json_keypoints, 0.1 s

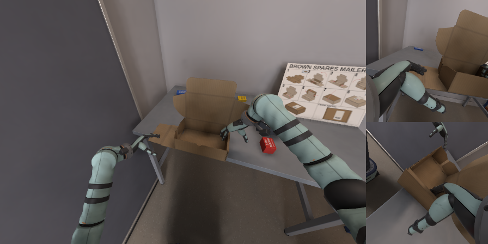R 583 -98 60, 3 -22 -98, 13 97 -21, 81, tips 13 -10 103, 18 88 105, 3 90 105. L 493 246 45, 27 -84 -47, -96 -26 -9, 81, tips 13 10 103, 17 -90 104, 4 -90 105. Base. Head 14 31. Camera 183 23 496, 72 21 -67, 24 -97 -5
{"right": {"points": [579.5, -71.7, 176.9, 576.5, -146.6, 70.5, 589.5, -49.2, 49.1], "thumb": [13.3, -10.0, 103.2], "index": [18.1, 88.4, 104.5], "middle": [3.4, 89.8, 104.9]}, "left": {"points": [461.4, 347.1, 101.0, 445.0, 232.9, 40.8, 541.8, 258.8, 49.3], "thumb": [13.1, 10.5, 103.0], "index": [17.4, -89.7, 104.0], "middle": [3.6, -89.8, 105.1]}, "base": [0.0, 0.0, 0.000], "head": [0.243, 0.539]}

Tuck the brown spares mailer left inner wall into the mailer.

{"right": {"points": [579.6, -83.4, 179.0, 575.9, -159.5, 73.7, 588.5, -63.0, 50.9], "thumb": [13.3, -10.1, 103.2], "index": [18.2, 89.3, 104.1]}, "left": {"points": [461.1, 346.7, 101.3, 444.7, 232.6, 40.9, 541.6, 258.5, 49.6], "thumb": [13.1, 10.5, 102.9], "index": [17.9, -89.7, 104.1]}, "base": [0.1, -0.1, 0.001]}
